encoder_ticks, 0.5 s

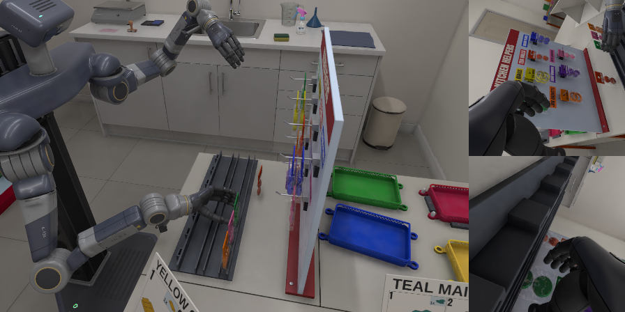R joints 55 29 -80 104 38 -35 -85, 563 -61 61, 93 -1 -37, 1 100 0, 64, tips 14 7 125, 21 86 126, 4 86 125, -13 86 121, -28 88 109. L joints 71 91 -40 82 -70 85 120, 501 341 382, 60 0 -80, -30 93 -22, 64, tips 15 -7 125, 21 -86 126, 4 -86 125, -12 -86 122, -27 -89 109. Torso joints 450. Base. Camera 705 -726 788, -15 78 -60, 98 18 0
2673,2377,1137,3236,2485,1650,1083,64,14,7,125,21,86,126,4,86,125,-13,86,121,-28,88,109,2854,3085,1598,2983,1248,3019,3410,64,15,-7,125,21,-86,126,4,-86,125,-12,-86,122,-27,-89,109,450,0,0,2048

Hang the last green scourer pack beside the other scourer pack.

2639,2399,1156,3197,2500,1676,1084,63,14,7,125,21,86,126,4,86,125,-13,85,121,-27,88,109,2855,3085,1598,2983,1248,3019,3410,63,15,-7,125,21,-86,126,4,-85,125,-12,-87,122,-27,-89,109,450,0,0,2048
